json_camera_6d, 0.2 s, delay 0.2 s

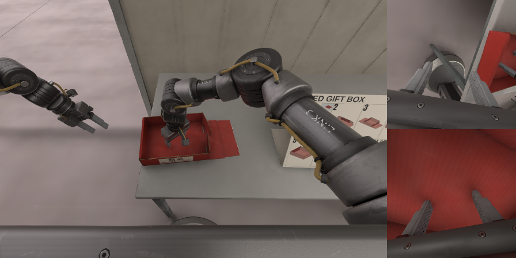R -78 46 739, -8 49 87, -75 54 -38, 72. L -385 -5 670, 43 52 74, 90 -24 -35, 66. Base. Head 0 55. Camera 1447, 0 -58 -82
{"right": {"position": [-0.078, 0.046, 0.739], "rotation": [0.652, 0.684, -0.328, -0.754, 0.537, -0.378], "gripper": 0.072}, "left": {"position": [-0.385, -0.005, 0.670], "rotation": [0.006, -0.820, 0.572, 0.905, -0.239, -0.352], "gripper": 0.066}, "base": [0.000, 0.000, 0.000], "head": [-0.001, 0.959]}

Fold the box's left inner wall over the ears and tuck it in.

{"right": {"position": [-0.086, 0.051, 0.746], "rotation": [0.851, 0.502, -0.156, -0.507, 0.704, -0.498], "gripper": 0.072}, "left": {"position": [-0.385, -0.005, 0.672], "rotation": [0.006, -0.819, 0.573, 0.905, -0.240, -0.352], "gripper": 0.066}, "base": [0.000, 0.000, 0.000], "head": [-0.002, 0.959]}
